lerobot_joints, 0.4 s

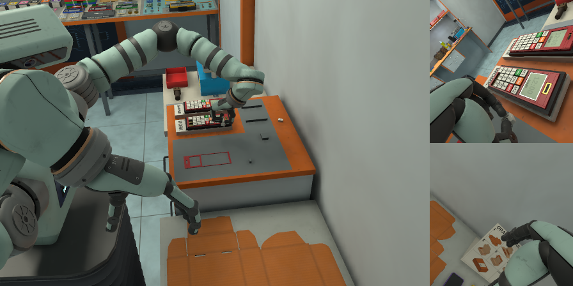R joints 27 116 28 102 149 -115 67, 364 -375 1307, 0 0 -100, 100 0 0, 81, tips 13 -10 103, 18 89 104, 3 90 105. L joints 103 62 -106 82 -113 132 -32, 470 331 971, 3 7 -100, 94 -33 1, 2, tips 15 -27 91, 16 -47 93, 6 -37 58. Torso joints 241. Base. Camera 447 -695 1666, 0 80 -60, 100 -2 -4
{"right_j1.pos": 27.4, "right_j2.pos": 115.6, "right_j3.pos": 27.9, "right_j4.pos": 102.2, "right_j5.pos": 149.4, "right_j6.pos": -114.7, "right_j7.pos": 67.3, "right_grip.pos": 100, "right_thumb_x.pos": 12.6, "right_thumb_y.pos": -10.3, "right_thumb_z.pos": 103.3, "right_index_x.pos": 17.8, "right_index_y.pos": 89.0, "right_index_z.pos": 104.3, "right_middle_x.pos": 3.4, "right_middle_y.pos": 89.6, "right_middle_z.pos": 105.3, "left_j1.pos": 102.8, "left_j2.pos": 62.0, "left_j3.pos": -106.4, "left_j4.pos": 82.1, "left_j5.pos": -112.6, "left_j6.pos": 131.9, "left_j7.pos": -32.2, "left_grip.pos": 3, "left_thumb_x.pos": 14.7, "left_thumb_y.pos": -26.7, "left_thumb_z.pos": 91.0, "left_index_x.pos": 15.7, "left_index_y.pos": -46.5, "left_index_z.pos": 92.5, "left_middle_x.pos": 5.6, "left_middle_y.pos": -36.7, "left_middle_z.pos": 57.7, "t1.pos": 241.3, "forward.pos": 0.0, "left.pos": 0.0, "turn_left.pos": 0.0}

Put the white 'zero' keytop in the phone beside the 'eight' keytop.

{"right_j1.pos": 27.2, "right_j2.pos": 115.7, "right_j3.pos": 27.8, "right_j4.pos": 102.2, "right_j5.pos": 149.3, "right_j6.pos": -114.5, "right_j7.pos": 67.1, "right_grip.pos": 100, "right_thumb_x.pos": 12.6, "right_thumb_y.pos": -10.3, "right_thumb_z.pos": 103.3, "right_index_x.pos": 17.8, "right_index_y.pos": 89.0, "right_index_z.pos": 104.3, "right_middle_x.pos": 3.4, "right_middle_y.pos": 89.6, "right_middle_z.pos": 105.3, "left_j1.pos": 95.4, "left_j2.pos": 82.0, "left_j3.pos": -99.4, "left_j4.pos": 99.7, "left_j5.pos": -105.6, "left_j6.pos": 127.7, "left_j7.pos": -8.0, "left_grip.pos": 0, "left_thumb_x.pos": 15.4, "left_thumb_y.pos": -30.3, "left_thumb_z.pos": 89.7, "left_index_x.pos": 16.3, "left_index_y.pos": -43.0, "left_index_z.pos": 90.8, "left_middle_x.pos": 5.5, "left_middle_y.pos": -36.6, "left_middle_z.pos": 58.3, "t1.pos": 241.3, "forward.pos": 0.0, "left.pos": -0.2, "turn_left.pos": 0.0}
